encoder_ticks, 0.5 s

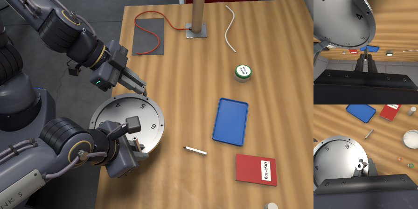R joints 11 36 49 101 -59 46 -149, 523 -22 974, 41 29 -86, 53 -85 -4, 14. L joints -12 10 9 116 -62 30 57, 504 133 1025, 67 -7 -74, 9 100 0, 10. Torso joints 462. Camera 625 -235 1547, -12 52 -85, 99 11 -7
2178,2461,2601,3192,1379,2567,350,14,1907,2165,2155,3367,1345,2395,2695,10,462

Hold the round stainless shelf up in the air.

2212,2458,2621,3192,1411,2562,321,0,1904,2172,2149,3376,1322,2384,2721,0,462
